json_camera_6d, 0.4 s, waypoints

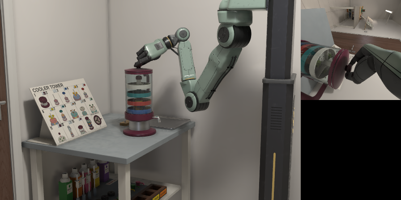R -58 -181 2131, -71 48 52, -51 15 -84, 14, tips 19 33 148, 21 77 150, 8 54 75, -14 52 67. Camera 548, -1 -98 -17
{"arm": {"position": [-0.058, -0.181, 2.131], "rotation": [0.480, 0.866, -0.143, -0.515, 0.145, -0.845], "gripper": 0.014, "thumb": [0.019, 0.033, 0.148], "index": [0.021, 0.077, 0.150], "middle": [0.008, 0.054, 0.075], "ring": [-0.014, 0.052, 0.067]}}

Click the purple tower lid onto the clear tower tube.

{"arm": {"position": [-0.060, -0.172, 2.133], "rotation": [0.482, 0.864, -0.147, -0.515, 0.143, -0.845], "gripper": 0.000, "thumb": [0.024, 0.069, 0.135], "index": [0.027, 0.042, 0.134], "middle": [0.008, 0.054, 0.075], "ring": [-0.014, 0.052, 0.067]}}
